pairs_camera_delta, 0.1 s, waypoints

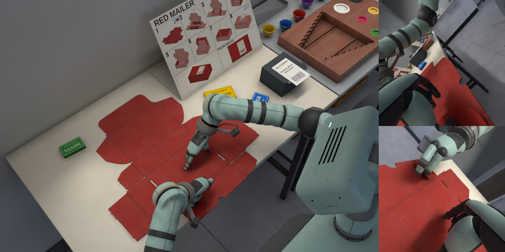R 23 108 1299, 0 60 80, -74 54 -40, 60, tips 11 -12 103, 12 86 105, 5 37 61. L 39 206 1218, 10 46 88, -62 72 -31, 26, tips 14 -12 91, 13 -65 91, 5 -37 62. Base. Camera 1116, -1 -60 -80

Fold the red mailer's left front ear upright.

R: position x=+0 y=+6 z=+8 rotation rx=+0.1 ry=+0.5 rz=-0.1 grip=-16 thumb thumb_x=+1 thumb_y=+4 thumb_z=+1 index index_x=+1 index_y=+0 index_z=+0 middle middle_x=+0 middle_y=+0 middle_z=-1 | L: position x=-21 y=-22 z=-46 rotation rx=+0.0 ry=-0.3 rz=+0.2 grip=+1 thumb thumb_x=+1 thumb_y=-1 thumb_z=+0 index index_x=+0 index_y=-1 index_z=+0 middle middle_x=+0 middle_y=+0 middle_z=+0 | base forward=+0 left=+1 turn_left=+0.0
